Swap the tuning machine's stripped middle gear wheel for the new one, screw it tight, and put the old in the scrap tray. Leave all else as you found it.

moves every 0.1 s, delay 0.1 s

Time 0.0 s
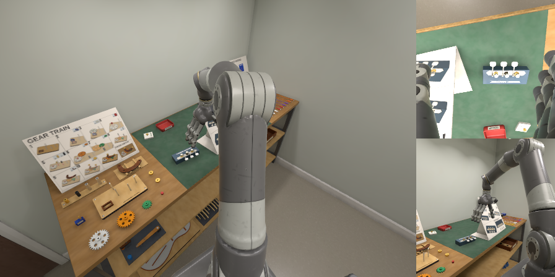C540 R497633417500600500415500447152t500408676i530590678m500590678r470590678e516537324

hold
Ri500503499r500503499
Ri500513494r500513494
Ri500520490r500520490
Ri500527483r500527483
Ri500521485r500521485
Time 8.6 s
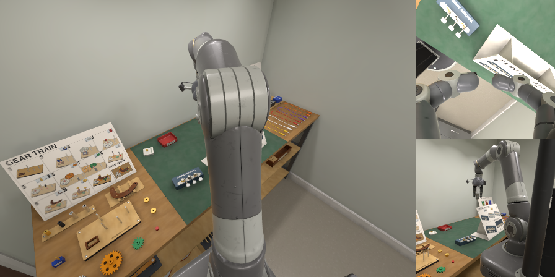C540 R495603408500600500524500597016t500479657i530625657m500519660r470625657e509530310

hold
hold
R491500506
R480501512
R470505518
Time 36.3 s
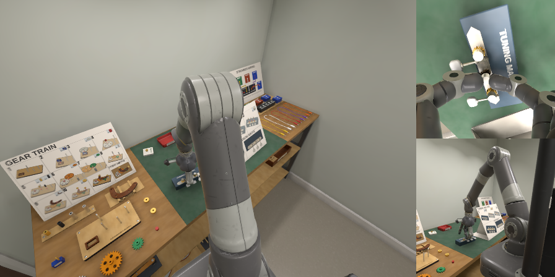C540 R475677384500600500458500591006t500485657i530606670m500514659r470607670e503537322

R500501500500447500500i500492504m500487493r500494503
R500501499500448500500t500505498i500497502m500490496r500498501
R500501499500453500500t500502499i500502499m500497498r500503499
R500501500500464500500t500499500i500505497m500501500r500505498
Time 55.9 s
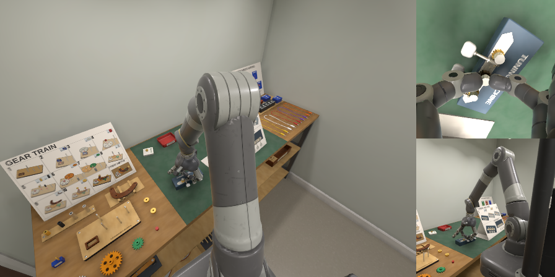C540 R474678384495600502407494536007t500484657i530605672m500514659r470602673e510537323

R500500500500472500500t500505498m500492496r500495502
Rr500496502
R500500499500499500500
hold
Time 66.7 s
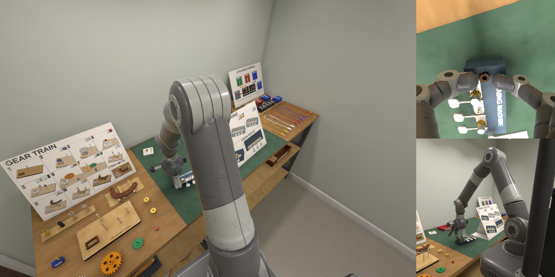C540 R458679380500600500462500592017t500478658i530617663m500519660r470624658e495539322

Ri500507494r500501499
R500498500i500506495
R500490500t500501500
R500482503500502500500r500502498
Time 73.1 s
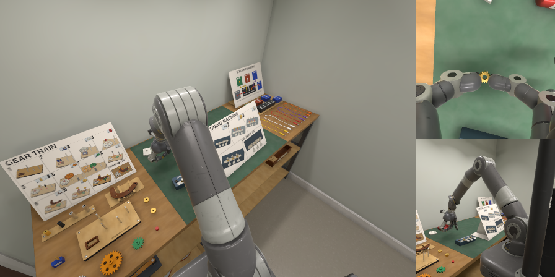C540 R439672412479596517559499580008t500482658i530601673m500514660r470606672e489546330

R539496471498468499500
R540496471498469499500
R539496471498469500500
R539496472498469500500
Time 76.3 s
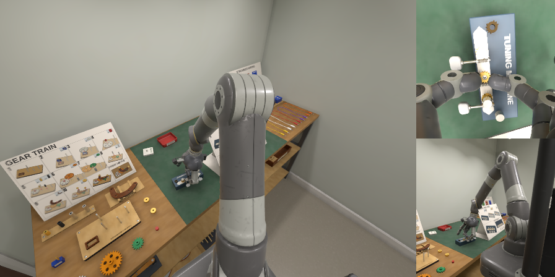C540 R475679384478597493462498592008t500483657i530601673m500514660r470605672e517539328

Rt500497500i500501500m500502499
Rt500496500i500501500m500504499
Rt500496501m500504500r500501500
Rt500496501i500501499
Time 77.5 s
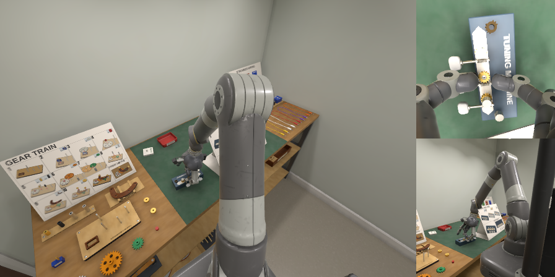C540 R475678385478597493462499592017t500478657i530603672m500518660r470606672e517539328

R501487500500499500500t500496502m500502500r500498501
R503482503502496498500t500500501i500507496r500505497
R507482507503491497500t500502499i500514491r500512491
R512490512505485495500t500503499i500517489
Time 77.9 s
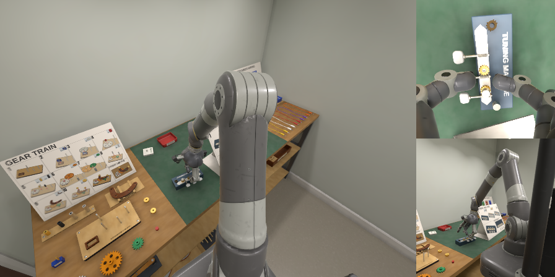C540 R477672386481598494455497589021t500476659i530609668m500520660r470612667e516536323

R516499517508480494500i500513490r500506495
R516503517508479494500i500508494r500505496
R515502514508481494500i500505496
R512501512507484496500r500505496e505500501
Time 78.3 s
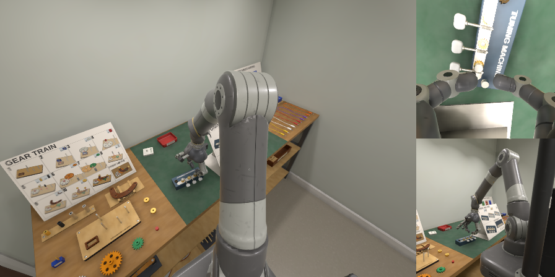C540 R484672393491600501430492571019t500478658i530624658m500520660r470615665e516537324

R509501509506488497500r500505496
R506501505504494498500r500505496
R501500501r500505496
R499500500500500500500r500505495
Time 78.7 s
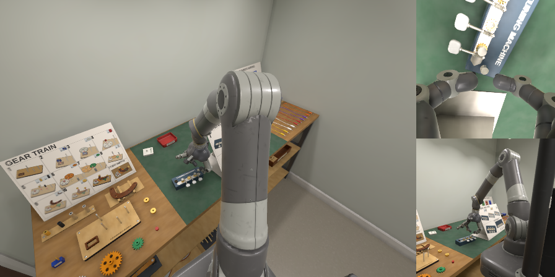C540 R486672396493600506422491562019t500478658i530625657m500520660r470620661e518537324

R500500500r500504496
Rr500505496
R500501500
R499508500r500504496
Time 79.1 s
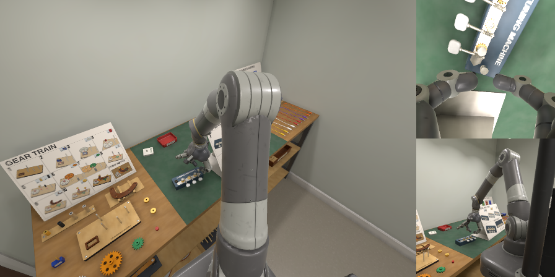C540 R486673396493600506422491562019t500478658i530625657m500520660r470624658e518537324

R499515500r500501499
R500516500
R500513499
R500507499
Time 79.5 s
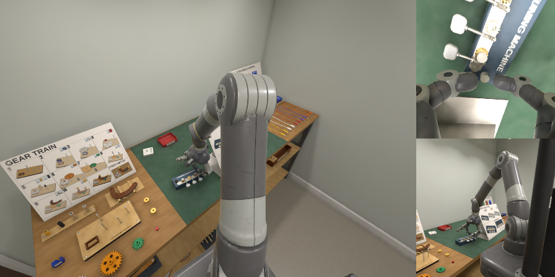C540 R486679396493600506422491562019t500478658i530625657m500520660r470625657e517539328

R500502500
hold
Rt500504500m500496500
Rt500505500m500495500
hold
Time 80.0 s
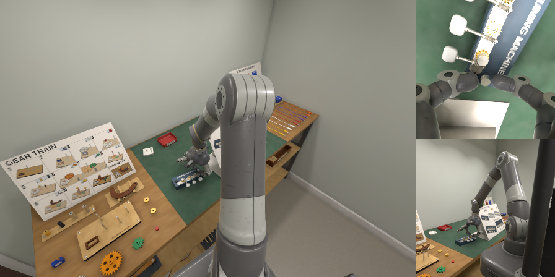C540 R486679396493600506422491562014t500480658i530625657m500517660r470625657e517539328

Rt500504500m500496500
Rt500500499m500498499r500499501
Rt500502498i500497503m500494497r500495504
Rt500505496i500492506m500490494r500493506
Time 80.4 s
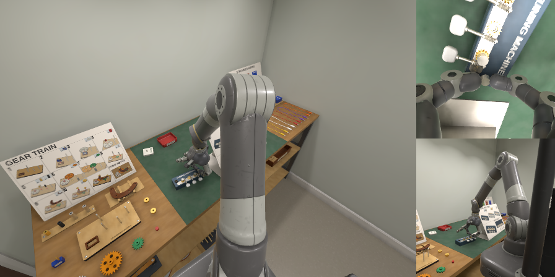C540 R486679396493600506422491562009t500482657i530624658m500515659r470623658e517539328

Ri500491508r500493506
Rt500506497i500492506m500490495r500492506
Ri500492506m500491496r500492506
Ri500492505r500492506
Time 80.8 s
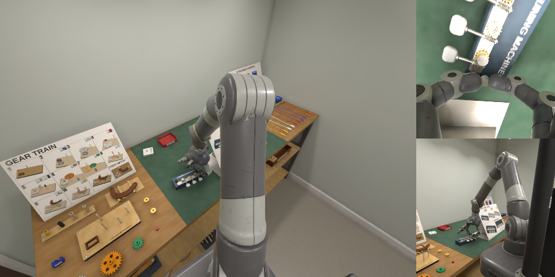C540 R486679396493600506422491562007t500483657i530613666m500513659r470614666e517539328

Ri500492505m500490496r500492505
Rt500506498i500492505r500492505
R500499500i500492505
R500494500i500493504r500494503
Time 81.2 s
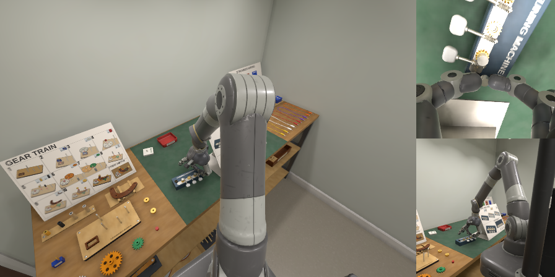C540 R486679396493600506422491562007t500483657i530603673m500513659r470605672e517539328

R500489500
R498484498500497500500m500491495r500495502
R495482496500493500500i500498501r500495502
R491488491500487500500m500491496r500495502
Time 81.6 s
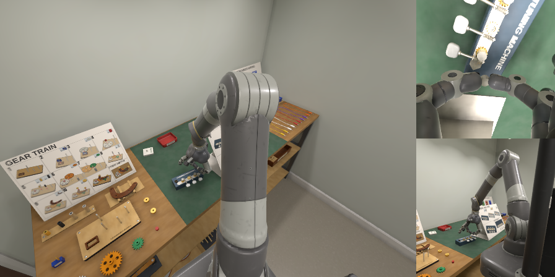C540 R485673395492600506419490558007t500483657i530599675m500513659r470598675e518537324

R488496488500481500500
R486500486500478500500t500505498i500499500m500492496
R486501485499477500500i500499500
R487501486499479500500i500498500
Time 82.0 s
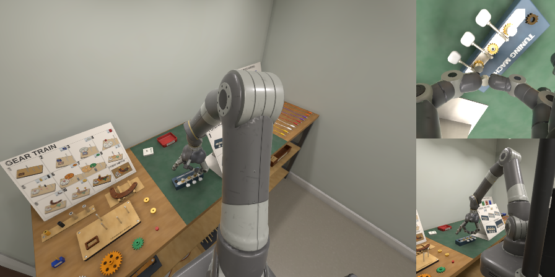C540 R479672389491600503405491529007t500483657i530597675m500514660r470595676e518536322

R488501489500481500500i500497501
R490501491500485500500
R493501492500489500500t500504498m500493496
R496501495499494501500
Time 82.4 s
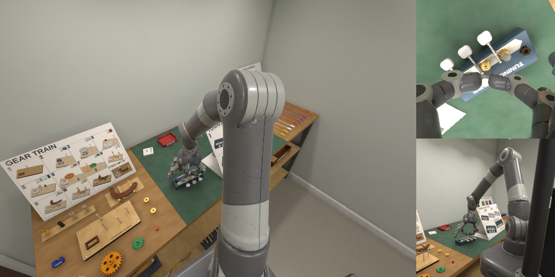C540 R475672384491600501401491505007t500483657i530595676m500514660r470595676e519536322

hold
R500500500500500500500
hold
hold
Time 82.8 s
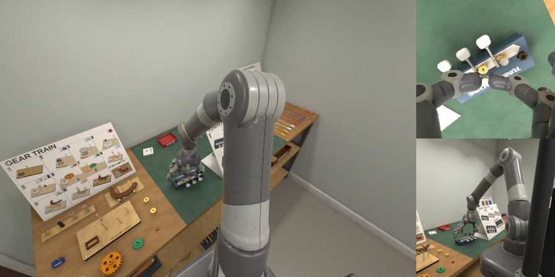C540 R474673384490600500401490504007t500483657i530594676m500514660r470595676e519536323

R500505500500500499500
R500510500
R500510500500500499500
R500508500
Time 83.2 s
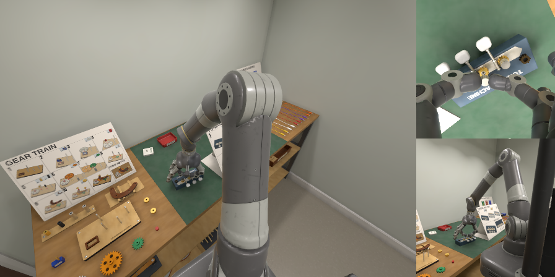C540 R474676384492600500400492504007t500483657i530594676m500514660r470595676e518537325

R500505500
R500503500
R500502500
R500502500500502499500
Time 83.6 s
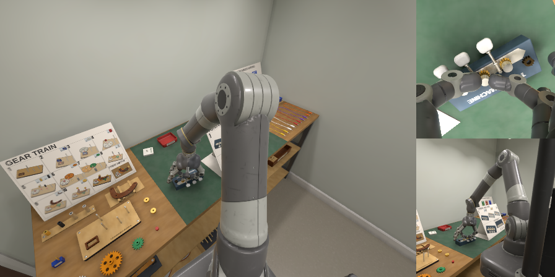C540 R474678384492600500400492504007t500483657i530594676m500514660r470595676e518538326

R500501500500511499500
R500501500500522500500t500506497m500491495
R500501500500534500500m500490495
R500501500500542500500
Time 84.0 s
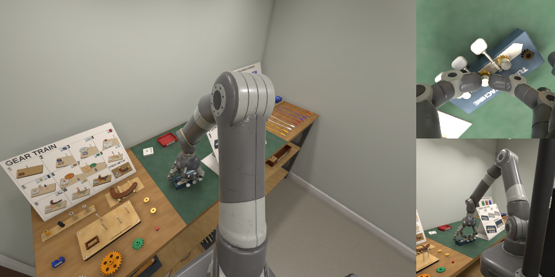C540 R474678384493600502407493536007t500483657i530594676m500514659r470595676e514537324

R500500500500545500500
R501500500500546500500
R501501500501545500500
R501500500501545500500
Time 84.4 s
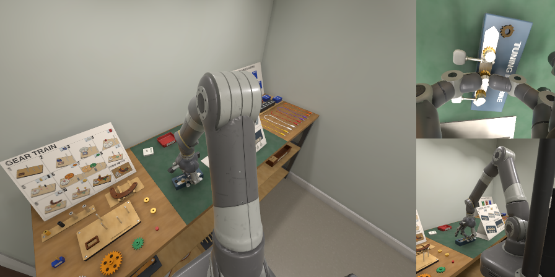C540 R474678384496600507453492588007t500483657i530594676m500514659r470595676e507535320

R501500500500546500500
R501501500500546500500
R501501499500545500500
R501500499500542500500e488502498
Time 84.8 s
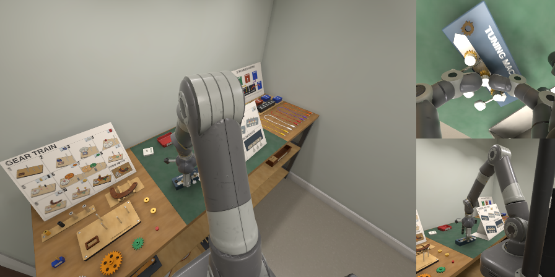C540 R475678384501600508521492597007t500483657i530594676m500514659r470595676e499535318

R501501499500526500500
hold
R501500499
hold
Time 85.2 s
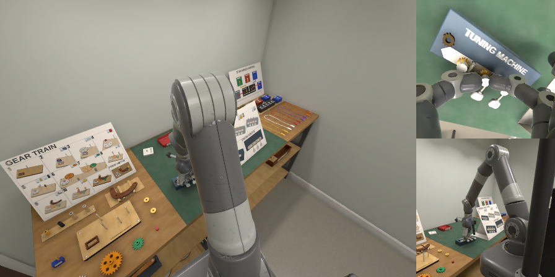C540 R475678384503600507543492590008t500483657i530594676m500514659r470595676e497536318

Rt500504498m500492496
Rt500501500m500497499
Rt500499500m500501500
Rt500498500m500502500
Rt500497500m500503500
R500500500500500500500
Rt500498500
Ri500511494m500501500r500511494
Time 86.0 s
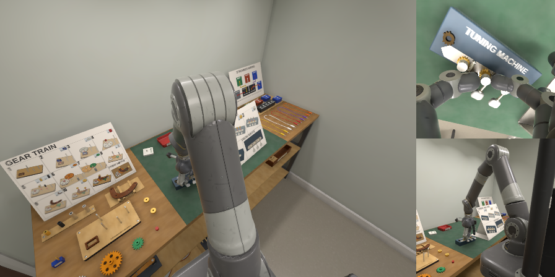C540 R475678384503600507544492590014t500480657i530594676m500517660r470595676e497536318

R500500500499500500500i500517491m500501500r500517491
R500498500496500502500i500517490m500501500r500517490
R499497500493496503500t500499501i500516490r500515490
R500498500495478502500i500513490r500513490
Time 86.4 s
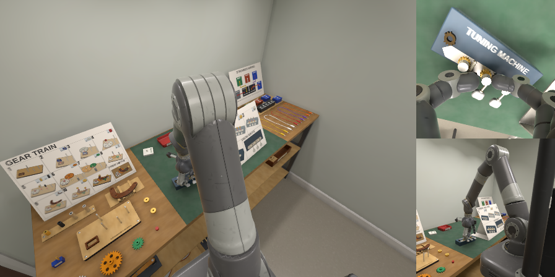C540 R475677384502600503543497590015t500479657i530611667m500518660r470612667e499536320

R500500500498459501500i500510492r500510492
R500500500499450500500r500506495
R500500500500447500500i500503497
R500500500500447500500i500505496r500502499
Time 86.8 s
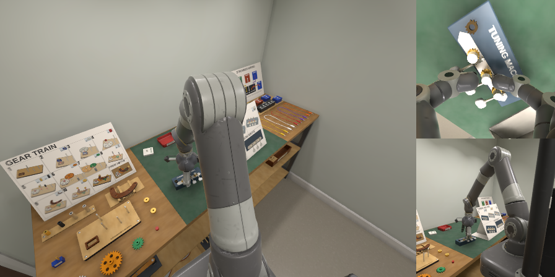C540 R475677384500600500481500598016t500479658i530620661m500518660r470623658e504537322

R500499500500447500500
R500500500500447500500
R501500500500448500500t500505500m500496500
R501500500500452500500m500495500
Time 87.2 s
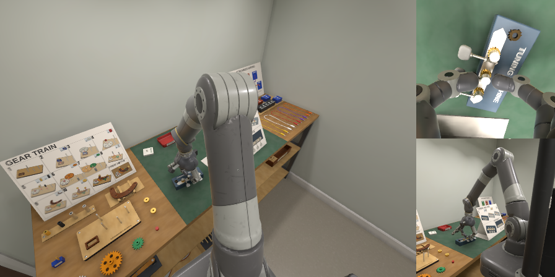C540 R475677384500600500415500552016t500479658i530623659m500518660r470625657e509537324

R500500500500460500500t500501500m500499500
R500500500499476500500t500503498i500500499m500494497r500498501
R500500500499495500500t500508494i500497502m500485491r500495504
R500500500500522500500t500514491i500494505m500477485r500493506
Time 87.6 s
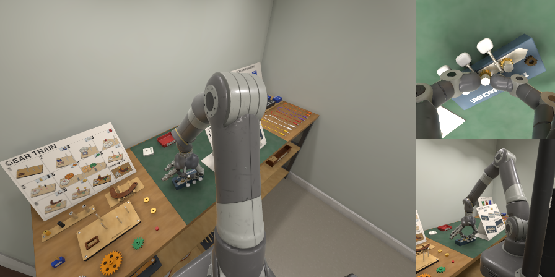C540 R475677384500600500400500506009t500483657i530621661m500515659r470623658e512538325

R500500500500544500500i500494505m500479486r500492506
R501499500500552500500t500513494i500495504m500479488r500492506
R501499500500554500500t500511495i500496503m500481489r500492506
R501499500500554500500t500510495i500496503m500482490r500492505e490498495
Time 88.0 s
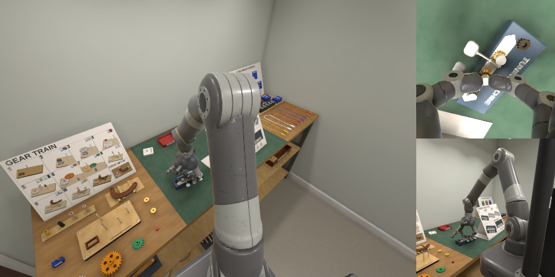C540 R475677384500600500424500565006t500485656i530612667m500514659r470614665e507537323

R501500500500553500500t500508496m500484491r500492505
R501500500500553500500t500506497i500498502m500486493r500492505
R501500500500552499500t500504498m500490495r500495503
R501500500500547499500t500502499i500501500m500496498r500501499
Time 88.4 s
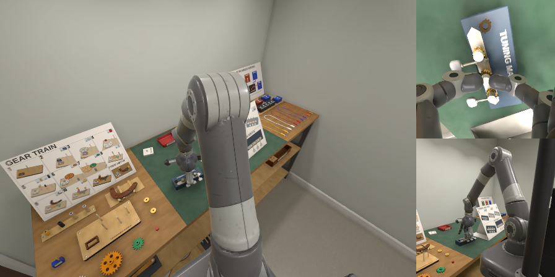C540 R475677384500600500497500600006t500484657i530608670m500514659r470604672e501537321

R501500499500536500500t500499500m500501500r500505497
R501500499500502500500t500498500m500502500r500505497
R501500499500466500500t500497500m500503500
R501501500500449500500
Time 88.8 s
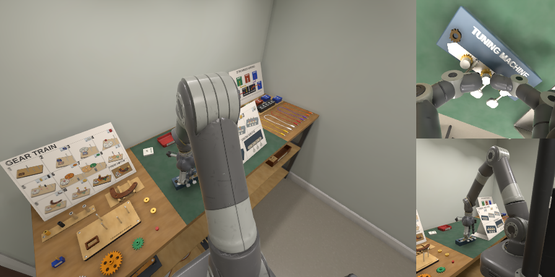C540 R475677384500600500522500597010t500483657i530609669m500516660r470608669e501537321

R500500500500446501500i500500501
R499500500500447501500t500498500i500503498r500503498
R500500500500447500500i500508494r500509494e515501506
R500500500500447500500i500510492m500501500r500512491
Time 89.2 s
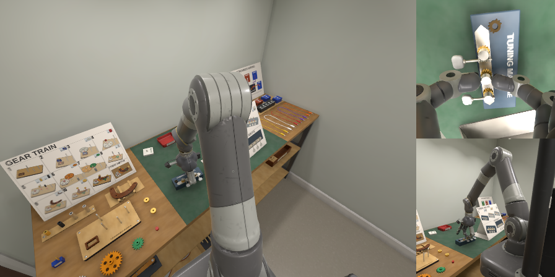C540 R475677384500600500443500582014t500480657i530610669m500518660r470610668e507537323

R500500500500448500500t500504501i500514489m500496500r500513490
R500500500500452500500t500502500i500510491m500496499r500508494
R500499500500460500500t500507497i500504496m500488494r500499501
R500500501500476500500t500513492i500498501m500480487r500494505
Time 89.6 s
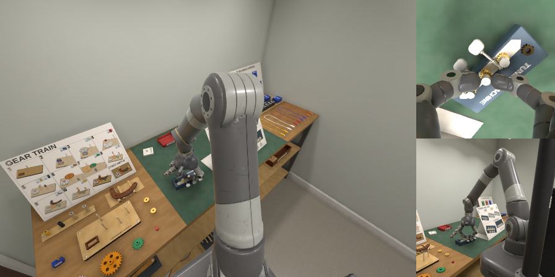C540 R475677384500600500402500519010t500482657i530620661m500516660r470624658e512538325

R500500500500495500500t500515491i500495504m500476484r500491507
R500500500500521500500t500513493i500495503m500479487r500494505
R500500500500544500500t500513493i500497502m500478487r500496503
R500500500500553500500t500512494i500498501m500480489r500498501
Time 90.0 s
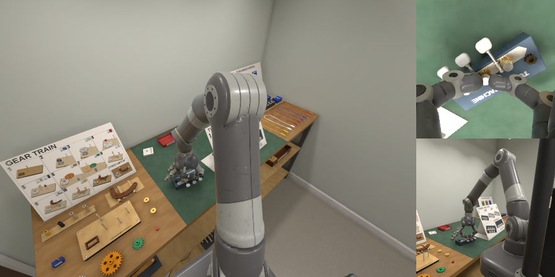C540 R474677384500600500404500529006t500484656i530609669m500514658r470611668e510537325

R500500500500554500500t500510495m500482490r500497502
R501500500500553500500t500509495i500502499m500484491r500497502
R501500500500553500500t500507496m500486493r500496503
R501500500500553500500t500506497m500488494r500497502
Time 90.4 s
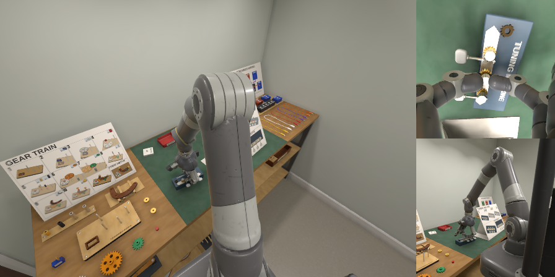C540 R475677384500600500457500590006t500485657i530605672m500514659r470608670e504537322

R501500499500552500500t500504498i500502499m500492496r500499500
R501501499500548500500t500502499i500499501m500497498r500501499
R501501499500536500500t500499500m500501500r500503498
R501500499500501500500t500498500m500501500r500502499
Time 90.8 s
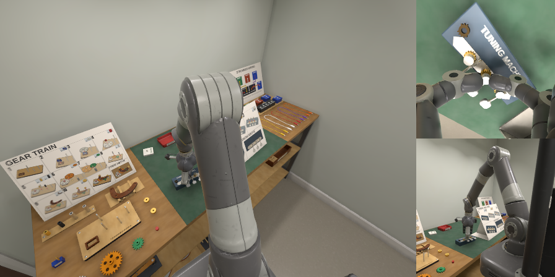C540 R475677384500600500531500595007t500484657i530606671m500515659r470606671e499536320

R501500500500466500500t500496500m500502500e511501504
R501501500500450500500
R500501500500446500500m500502500
R499500500500446500500
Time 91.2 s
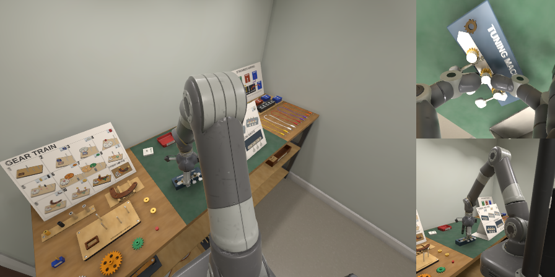C540 R475677384500600500481500598013t500481657i530604673m500517660r470608670e504537322

R500499500500447500500
R500500500500447500500i500509494r500506496
R500500500500448500500t500504501i500521484m500496500r500517487
R500500500500453500500
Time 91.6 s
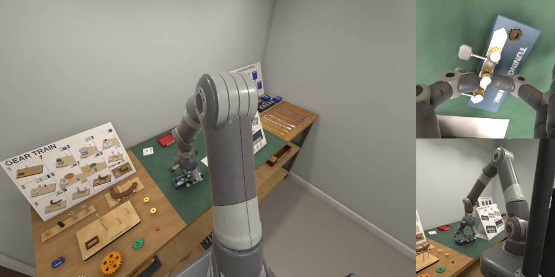C540 R475677384500600500415500552014t500480657i530608670m500518660r470611668e509537324

R500500500500460500500t500500501m500500501
R500500500500475500500t500503498i500504497m500493496r500503497
R500500500500495500500t500509494i500498502m500483490r500498502
R500500500500521500500t500515491i500493506m500477485r500494505
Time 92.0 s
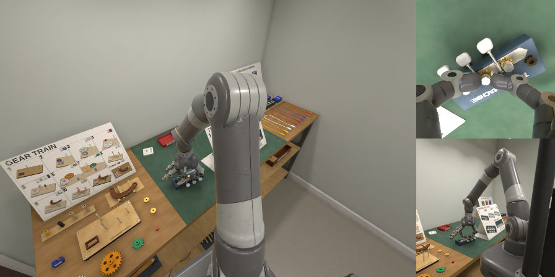C540 R475677384500600500400500506008t500483657i530623659m500515659r470621660e512538325

R500500500500543500500t500513493i500492506m500480488r500492506
R500499500500553500500i500492506r500492506
R501500500500554500500t500511494i500492506m500481489r500492505e490498496
R501500500500553500500t500510495i500492505m500483491r500492505
